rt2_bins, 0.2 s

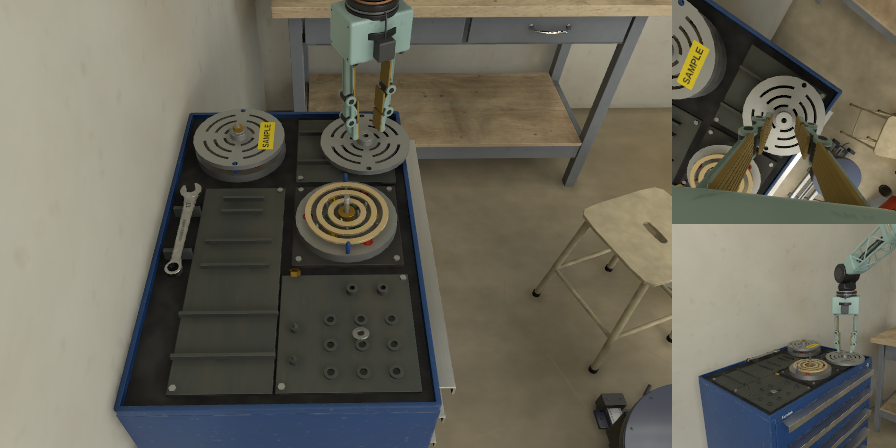R 918 -426 69, 0 0 -100, -91 -41 0, 45. Camera 991 469 763, -1 -67 -74, -100 1 0

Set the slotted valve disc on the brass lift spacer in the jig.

0 127 128 115 128 128 128 189
